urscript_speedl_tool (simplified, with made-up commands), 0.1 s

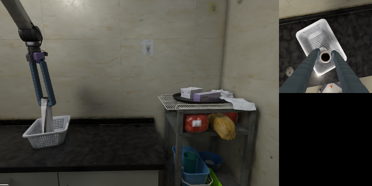R -598 218 949, 3 99 13, 96 0 -27, 49. Camera 489, 0 17 99, 100 1 0

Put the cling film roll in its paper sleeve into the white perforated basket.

speedl(in_tool([0.006, 0.006, 0.001, 0.00, 0.00, 0.00]), a=5)
rq_move(190)
